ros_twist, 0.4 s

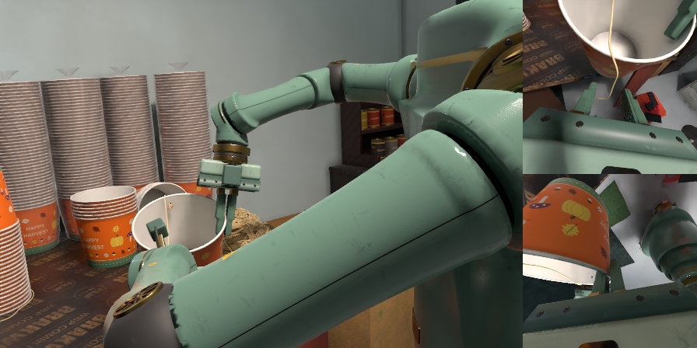R 464 -231 197, 10 32 -94, -91 -35 -22, 5. L 519 -133 117, 23 -83 -50, -97 -26 -1, 46. Camera 230 590 467, 18 -96 -20, -98 -18 -6

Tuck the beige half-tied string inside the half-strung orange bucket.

right_twist: {linear: {x: 0.000, y: 0.000, z: 0.000}, angular: {x: 0.00, y: 0.00, z: 0.00}}
right_gripper: {position: 0.000}
left_twist: {linear: {x: 0.000, y: 0.002, z: -0.001}, angular: {x: 0.00, y: 0.00, z: 0.00}}
left_gripper: {position: 0.006}
